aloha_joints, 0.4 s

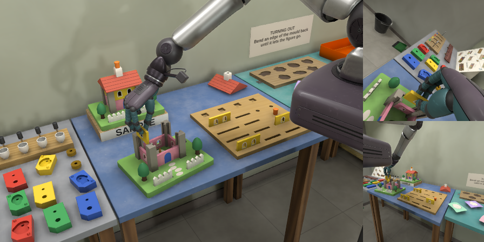R joints 15 77 52 86 -29 22 -58, 533 286 136, 1 5 -100, 11 99 5, 4, tips 15 36 124, 24 55 126, 6 55 125, -10 42 59, -22 41 53. Torso joints 860. Base. Camera -181 748 671, 64 -56 -52, -67 -74 -4
[0.255, 1.336, 0.907, 1.497, -0.502, 0.391, -1.008, 0.04, 0.015, 0.036, 0.124, 0.024, 0.055, 0.126, 0.006, 0.055, 0.125, -0.010, 0.042, 0.059, -0.022, 0.041, 0.053, 0.860, 0.000, 0.000, 0.000]

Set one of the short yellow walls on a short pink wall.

[0.253, 1.346, 0.902, 1.495, -0.505, 0.383, -1.012, 0.00, 0.016, 0.044, 0.123, 0.023, 0.051, 0.124, 0.006, 0.051, 0.124, -0.010, 0.041, 0.060, -0.021, 0.041, 0.053, 0.860, 0.000, 0.000, 0.000]
